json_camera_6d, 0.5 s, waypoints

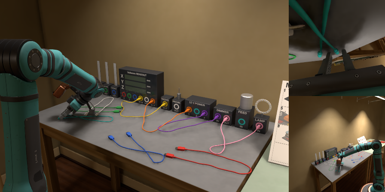R -413 100 1360, -75 63 22, 1 34 -94, 28. Camera 561, -3 -94 -34
{"arm": {"position": [-0.413, 0.100, 1.360], "rotation": [0.664, 0.702, 0.258, 0.010, 0.336, -0.942], "gripper": 0.028}}

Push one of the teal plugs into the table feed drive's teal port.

{"arm": {"position": [-0.413, 0.103, 1.361], "rotation": [0.665, 0.701, 0.257, 0.009, 0.337, -0.942], "gripper": 0.000}}
